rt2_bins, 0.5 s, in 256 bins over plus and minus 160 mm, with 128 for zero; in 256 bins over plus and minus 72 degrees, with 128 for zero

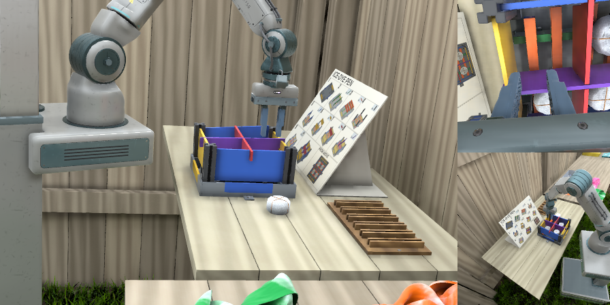R 443 -235 145, 0 -1 -100, -93 36 0, 28. Base. Camera -481 -1554 544, 50 82 -28, 86 -50 8

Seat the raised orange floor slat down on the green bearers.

0 130 131 115 123 130 128 199 128 128 128
